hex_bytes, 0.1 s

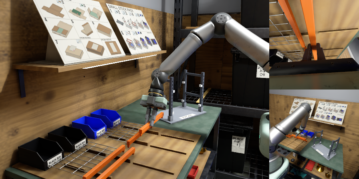R 63 379 984, -23 87 -44, 89 0 -46, 13. Base. Camera 1319, 0 22 97, 100 0 0

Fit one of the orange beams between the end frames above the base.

800800800800800800FFF800800800
